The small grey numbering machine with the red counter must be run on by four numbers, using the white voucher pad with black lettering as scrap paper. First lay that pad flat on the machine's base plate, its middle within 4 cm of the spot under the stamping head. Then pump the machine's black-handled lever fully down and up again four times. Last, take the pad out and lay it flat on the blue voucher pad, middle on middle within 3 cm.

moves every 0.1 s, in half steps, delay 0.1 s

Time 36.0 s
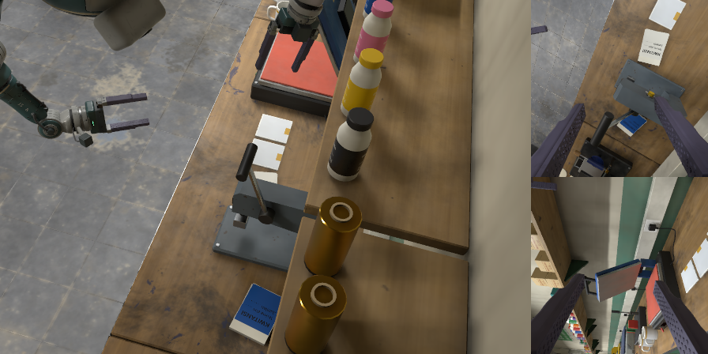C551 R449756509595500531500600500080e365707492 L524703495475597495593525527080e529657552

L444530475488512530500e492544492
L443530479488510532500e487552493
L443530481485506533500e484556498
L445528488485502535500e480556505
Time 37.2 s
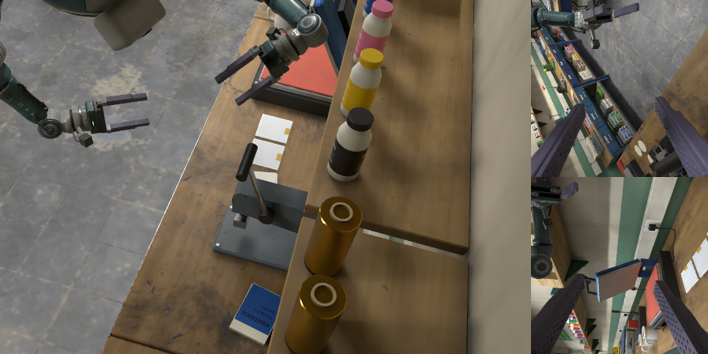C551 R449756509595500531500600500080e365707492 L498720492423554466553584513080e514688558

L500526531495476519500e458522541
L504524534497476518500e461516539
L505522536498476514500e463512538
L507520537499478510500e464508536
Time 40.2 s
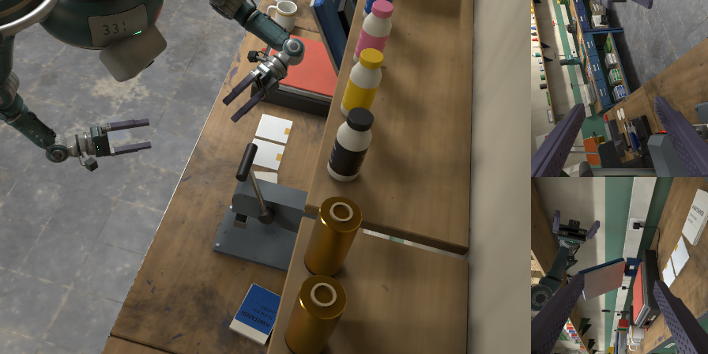C551 R449780509595500531500600500080e368730492 L501754509433537436527593525080e496716575

R502544500e498544500 L500544500e500544500
R500546500e500544500 L500546500e500544500
R500546500e500544500 L500546500e500544500
R500542500e496542499 L500542500e500544500
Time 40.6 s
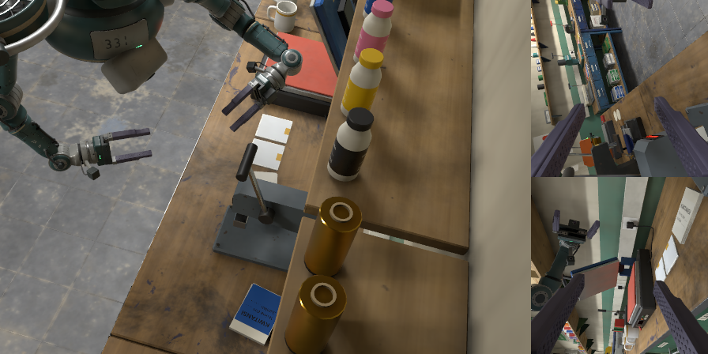C551 R449789509595500531500600500080e368739492 L501764509433537436527593525080e496726575

R500544500e498544500 L500542500e500544500
R500544500e498544501 L500544500e500544500
R500546500e502544500 L500546500e500544500
R500544500e500542500 L500544500e500544500
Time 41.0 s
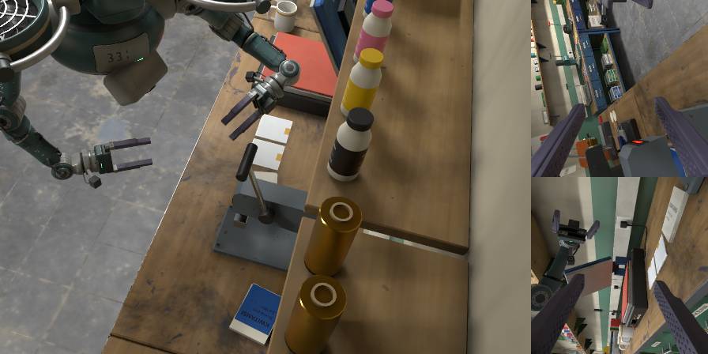C551 R449798509595500531500600500080e367749492 L501773509433537436527593525080e496735576

R500544500e500544500 L500544500e500544500
R500542500e496544499 L500542500e500544500
R500544500e498544500 L500544500e500544500
R500544500e500544500 L500544500e500544500
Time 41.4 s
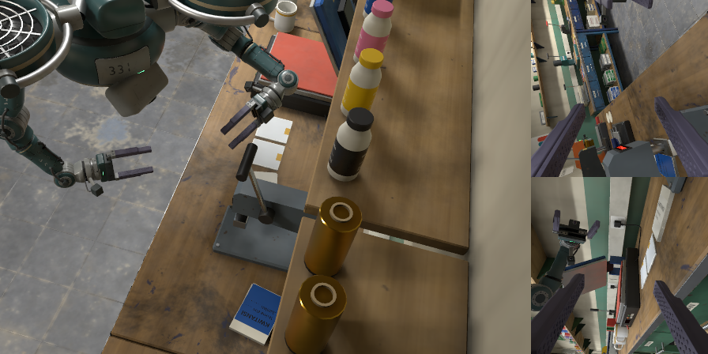C551 R449807509595500531500600500080e367758492 L501782509433537436527593525080e496744575

R500546500e500544500 L500544500e500544500
R500544500e498544500 L500542500e500544500
R500544500e498544500 L500544500e500544500
R500544500e500544500 L500544500e500544500
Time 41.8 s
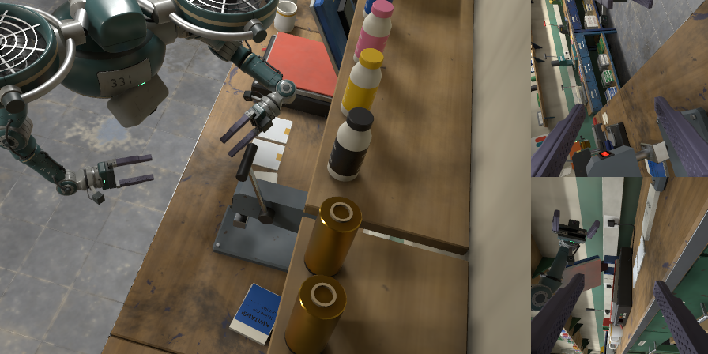C551 R449816509595500531500600500080e368767492 L501791509433537436527593525080e496753576

R500544500e498544500 L500544500e500544500
R500546500e500544500 L500546500e500546500
R500544500e500544500 L500544500e500544500
R500544500e498544501 L500544500e500544500
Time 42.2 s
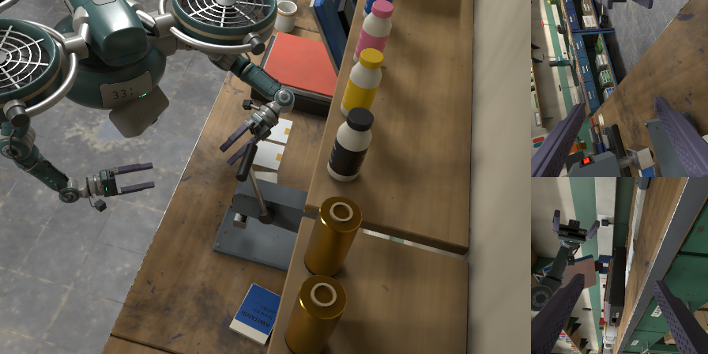C551 R449825509595500531500600500080e367776492 L501800509433537436527593525080e496762576

R500538500e490542499 L500538500e500544502
R500532500e484538498 L500532500e501540504
R500522500e488528499 L500522500e499528504
R500514500e496516501 L502514500e500516502
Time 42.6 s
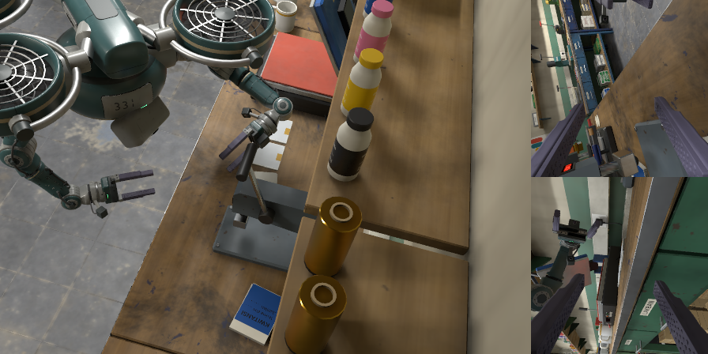C551 R449833509595500531500600500080e366785492 L501808509433537436527593525080e496771576

hold
L500504500
hold
hold
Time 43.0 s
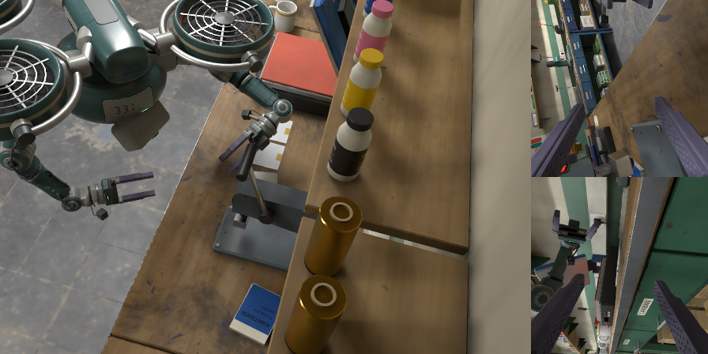C551 R449835509595500531500600500080e365787492 L501809509433537436527593525080e496773576

L502502499500498500500
L515504498500494500500
L534510494500488500500
L563516489500480500500
L586522485500474500500
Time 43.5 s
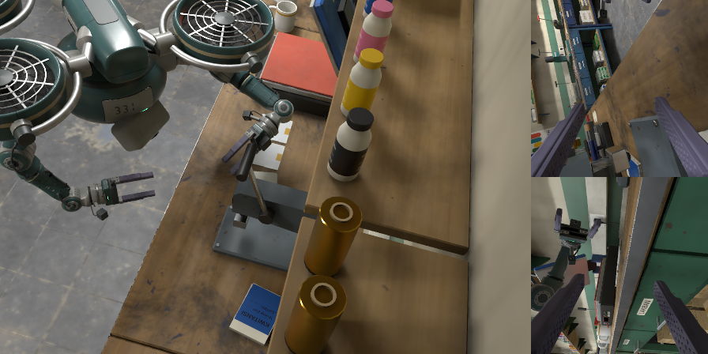C551 R449835509595500531500600500080e365787492 L504810509435537434526593527080e497773575

L597524484502470500500
L593524485502470500500
L575522488502476499500
L553516493500484498500
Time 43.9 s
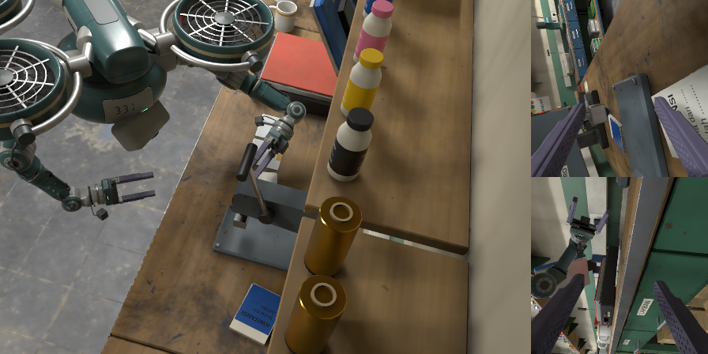C551 R449835509595500531500600500080e365787492 L522815506449537422520593531080e503773568

L528508497500492498500
hold
hold
hold
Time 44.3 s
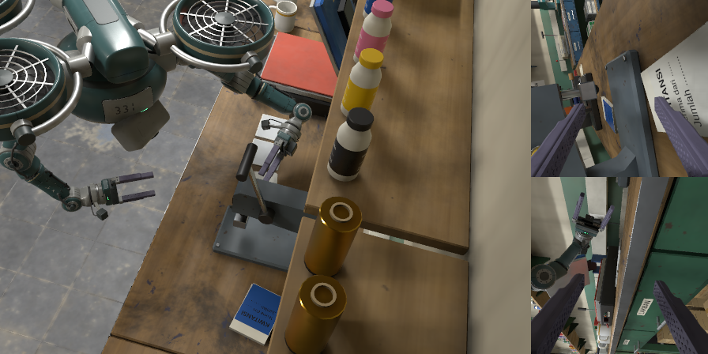C551 R449835509595500531500600500080e365787492 L529817505455537419518593533080e507772564

L500502500
L500506500
L500510498
L500510498
